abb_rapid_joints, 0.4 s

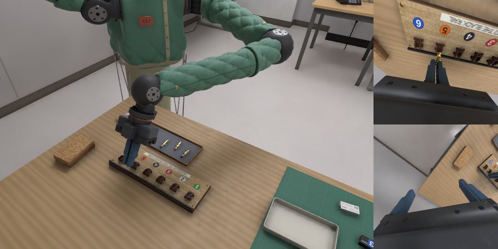R joints -20 120 22 100 117 -85 20, 691 -568 299, 0 0 -100, 0 100 0, 110. L joints 86 12 -90 91 71 -62 31, 811 -249 55, 31 -39 -87, 78 62 0, 5. Torso joints 539. Camera 1333 -269 602, -73 27 -63, 32 95 3
T_ROB_R: MoveAbsJ [-20.0,120.2,22.5,100.2,117.4,-84.5,20.0], vmax, fine, tool0;
T_ROB_R: g_MoveTo 110.0;
T_ROB_L: MoveAbsJ [86.3,12.2,-90.3,91.1,70.8,-62.3,31.2], vmax, fine, tool0;
T_ROB_L: g_MoveTo 4.7;
Set_torso [538.9];

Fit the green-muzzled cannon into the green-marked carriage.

T_ROB_L: MoveAbsJ [86.2,13.2,-89.7,89.7,72.0,-62.0,28.3], vmax, fine, tool0;
T_ROB_L: g_MoveTo 0.2;
